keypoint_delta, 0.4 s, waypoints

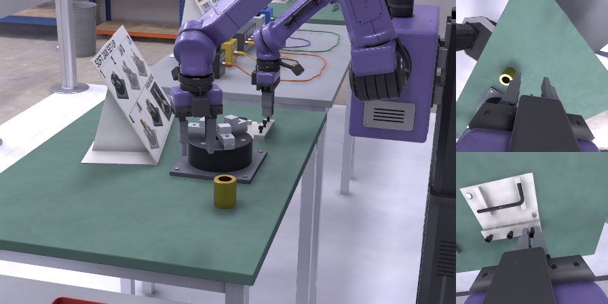R 119 662 2036, 1 100 1, 25 -1 97, 12. L -58 535 1410, 0 100 0, -96 0 -26, 44. Base. Camera 708, 0 36 93, 100 -1 0

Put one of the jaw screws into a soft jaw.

R432385403503499511497499488 L500500500 B500500500
